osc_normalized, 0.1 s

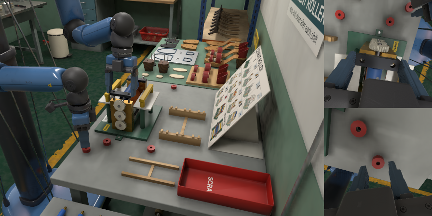R 345 -176 893, 0 0 -100, 49 -87 0, 39. L 427 -33 1018, 0 -20 -98, -100 1 0, 79. Base. Camera 745 -787 1467, -18 82 -54, 97 24 3

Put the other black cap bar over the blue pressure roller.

[0.000, 0.000, 0.000, 0.000, 0.000, 0.000, 0.17, 0.001, -0.001, -0.014, 0.000, 0.000, 0.000, -0.40, 0.000, 0.000, 0.000]
